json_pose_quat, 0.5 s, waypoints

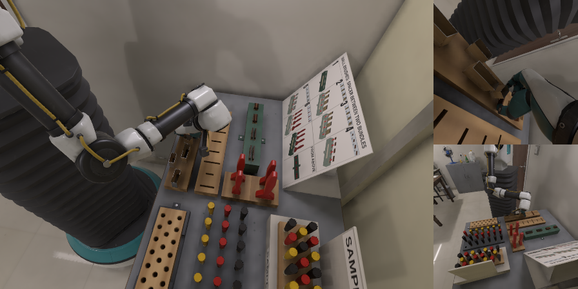R 336 -275 16, 30 21 -93, -57 82 0, 24, tips 15 20 124, 15 74 125, 6 44 70, -10 40 62, -21 39 56. Base. Camera 14 -706 704, 43 39 -81, 70 -71 3
{"arm": {"position": [0.336, -0.275, 0.016], "rotation": [0.180, -0.294, 0.937, 0.057], "gripper": 0.024, "thumb": [0.015, 0.020, 0.124], "index": [0.015, 0.074, 0.125], "middle": [0.006, 0.044, 0.070], "ring": [-0.010, 0.040, 0.062], "little": [-0.021, 0.039, 0.056]}, "base": [0.000, 0.000, 0.000]}

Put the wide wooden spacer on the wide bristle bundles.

{"arm": {"position": [0.336, -0.275, 0.031], "rotation": [0.180, -0.290, 0.938, 0.057], "gripper": 0.009, "thumb": [0.017, 0.041, 0.119], "index": [0.018, 0.052, 0.120], "middle": [0.006, 0.044, 0.065], "ring": [-0.010, 0.041, 0.058], "little": [-0.021, 0.040, 0.053]}}
